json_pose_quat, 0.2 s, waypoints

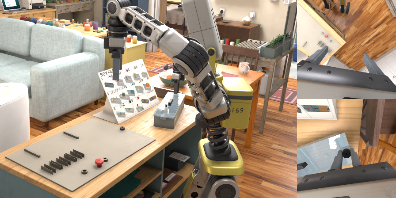R 98 -768 97, 0 0 -100, -34 -94 0, 25. L 392 242 511, 0 0 -100, 0 100 0, 110. Base. Camera 303 1457 878, -1 -94 -35, -100 0 5
{"right": {"position": [0.098, -0.768, 0.097], "rotation": [0.002, 0.985, -0.170, 0.002], "gripper": 0.025}, "left": {"position": [0.392, 0.242, 0.511], "rotation": [0.000, 0.002, 1.000, 0.001], "gripper": 0.110}, "base": [0.000, 0.000, 0.000]}

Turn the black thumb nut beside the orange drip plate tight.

{"right": {"position": [0.098, -0.767, 0.097], "rotation": [-0.002, 0.917, -0.400, 0.001], "gripper": 0.000}}
